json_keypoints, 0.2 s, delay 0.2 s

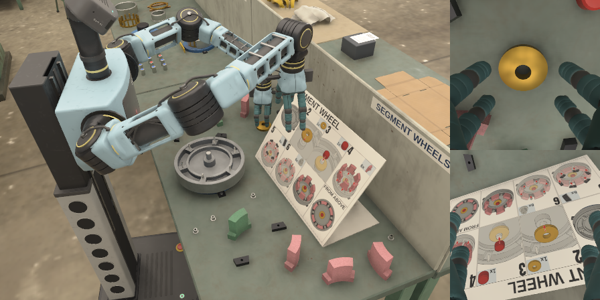R 556 -121 302, 0 0 -100, 0 100 0, 112, tips 19 -66 131, 19 66 131, -19 66 131, -19 -66 131. L 543 210 48, 0 0 -100, -28 -96 0, 60, tips 19 38 131, 19 -38 131, -19 -38 131, -19 38 131. Base. Camera 332 -962 919, 4 76 -65, 99 -11 -7
{"right": {"points": [556.7, -121.2, 422.0, 556.3, -187.2, 302.0, 556.5, -55.5, 301.9], "thumb": [18.6, -65.8, 131.2], "index": [18.6, 65.7, 131.2], "middle": [-18.6, 65.7, 131.2], "ring": [-18.6, -65.7, 131.2]}, "left": {"points": [542.7, 209.9, 168.2, 531.2, 171.7, 48.2, 554.0, 248.5, 48.3], "thumb": [18.6, 38.0, 131.3], "index": [18.6, -38.3, 131.3], "middle": [-18.6, -38.3, 131.3], "ring": [-18.6, 38.4, 131.3]}, "base": [0.0, 0.0, 0.000]}

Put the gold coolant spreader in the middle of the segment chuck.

{"right": {"points": [556.7, -121.2, 421.9, 556.3, -187.1, 302.0, 556.4, -55.4, 301.9]}, "left": {"points": [544.2, 211.5, 135.8, 533.0, 173.3, 15.8, 555.8, 249.9, 15.9], "thumb": [18.6, 38.2, 131.4], "index": [18.6, -37.9, 130.5], "middle": [-18.6, -37.9, 130.5], "ring": [-18.6, 38.0, 130.5]}, "base": [0.0, -0.2, 0.000]}
